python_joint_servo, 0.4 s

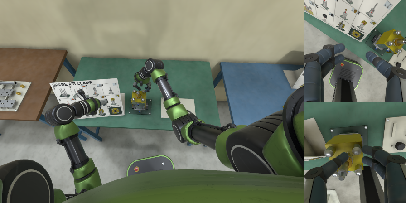R joints -13 19 82 36 -82 117, 585 -41 215, 0 0 -100, -23 -97 0, 24, tips 0 -21 145, 12 20 147, -12 20 146. L joints 12 -14 136 45 -92 103, 442 203 341, 40 -2 -92, 29 -95 14, 39, tips 0 29 146, 12 -27 146, -12 -28 146. Torso joints 816. Base. Camera 96 -11 1001, 44 -8 -89, -19 -98 0
right.servo_j([-0.221, 0.324, 1.428, 0.627, -1.431, 2.036])
right.gripper.move(0.024)
right.move_thumb(0.000, -0.021, 0.145)
right.move_index(0.012, 0.020, 0.147)
right.move_middle(-0.012, 0.020, 0.146)
left.servo_j([0.208, -0.245, 2.381, 0.791, -1.598, 1.789])
left.gripper.move(0.039)
left.move_thumb(0.000, 0.029, 0.146)
left.move_index(0.012, -0.027, 0.146)
left.move_middle(-0.012, -0.028, 0.146)
torso.move(0.816)
base.move(0.000, 0.000, 0.000)

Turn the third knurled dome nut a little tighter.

right.servo_j([-0.220, 0.319, 1.354, 0.636, -1.369, 1.988])
right.move_thumb(0.000, -0.022, 0.145)
right.move_middle(-0.012, 0.019, 0.146)
left.gripper.move(0.040)
left.move_middle(-0.012, -0.029, 0.147)
